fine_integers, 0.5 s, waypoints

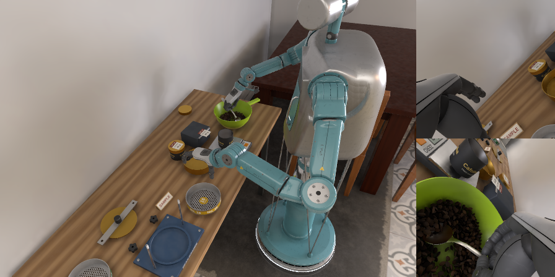R 450 -304 74, 19 -15 -97, 61 79 0, 0, tips 18 36 106, 19 54 108, 5 36 97. L 452 329 248, 28 -10 -95, -90 32 -30, 96, tips 15 12 123, 21 -106 124, 4 -106 125. Base. Camera 189 1081 1076, 21 -73 -65, -97 -23 -6
44955,-30425,7371,9341,27528,-1190,0,1829,3596,10614,1897,5376,10803,540,3625,9659,45249,32861,24780,-16959,24071,-3670,9600,1517,1196,12310,2120,-10565,12424,410,-10619,12530,0,0,0

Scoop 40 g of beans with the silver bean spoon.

45623,-30912,9506,10315,30433,440,44,1844,3840,10496,1956,5136,10647,543,3718,9891,45244,32864,24783,-16957,24072,-3673,9600,1517,1195,12311,2120,-10564,12425,410,-10617,12530,-5,17,0
